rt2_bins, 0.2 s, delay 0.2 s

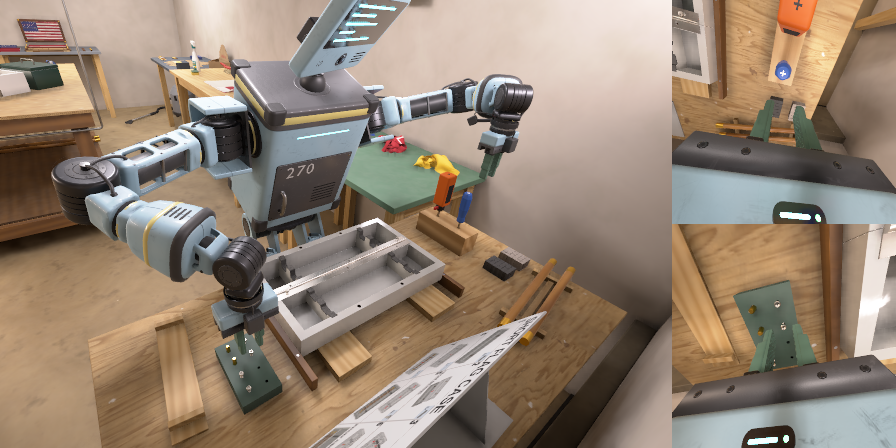R 451 -374 65, 1 0 -100, 0 100 0, 25. L 437 377 273, 0 -1 -100, -1 100 -1, 28. Base. Camera 887 -519 643, -66 52 -54, 59 81 6

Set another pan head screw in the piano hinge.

0 128 128 122 128 128 128 216 128 128 128 128 128 128 190 128 128 128
